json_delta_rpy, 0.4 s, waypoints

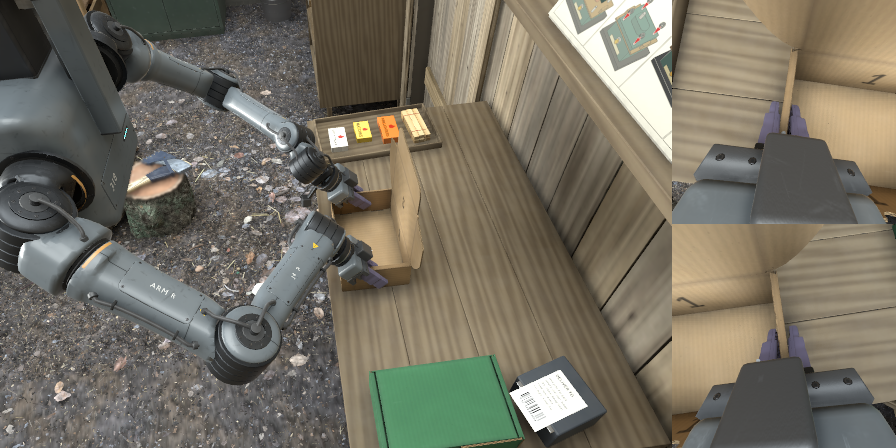R 568 -111 39, 64 -9 -76, -1 -99 11, 17. L 571 133 43, 65 7 -76, -2 -99 -10, 16. Base. Camera 434 -738 989, 4 65 -76, 99 -12 -5

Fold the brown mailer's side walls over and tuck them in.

{"right": {"position": {"x": -0.7, "y": -5.8, "z": -15.0}, "rotation": {"roll": -2.8, "pitch": -0.4, "yaw": -0.2}, "grip": 0.15}, "left": {"position": {"x": -1.3, "y": 6.1, "z": -18.6}, "rotation": {"roll": 2.7, "pitch": 0.1, "yaw": 0.5}, "grip": 0.15}}
